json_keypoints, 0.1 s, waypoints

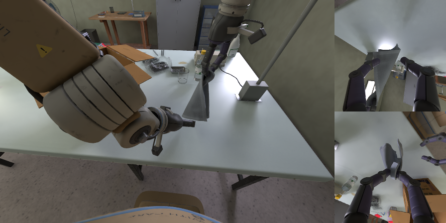R 468 -99 1095, 8 3 -100, -66 75 -3, 0, tips 0 -7 147, 0 10 148. L 358 -16 968, 58 -41 -70, 33 91 -26, 47, tips 0 32 146, 0 -32 147. Head 5 48. Camera 107 7 1293, 66 6 -75, 9 -100 0
{"right": {"points": [457.8, -102.7, 1215.0, 474.2, -106.0, 1095.7, 461.0, -91.0, 1095.2], "thumb": [0.0, -6.6, 147.3], "index": [0.0, 9.9, 147.7]}, "left": {"points": [288.5, 33.4, 1052.8, 369.0, 14.7, 959.5, 346.8, -46.4, 977.0], "thumb": [0.0, 32.3, 146.0], "index": [0.0, -31.6, 146.5]}, "head": [0.089, 0.838]}

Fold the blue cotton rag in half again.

{"right": {"points": [457.1, -101.9, 1214.9, 473.8, -106.1, 1095.7, 463.0, -88.6, 1095.3], "thumb": [0.0, 9.8, 139.1], "index": [0.0, -13.0, 136.4]}, "left": {"points": [290.7, 30.1, 1055.3, 370.3, 11.9, 961.2, 348.9, -49.3, 978.9], "thumb": [0.0, 31.9, 146.0]}}
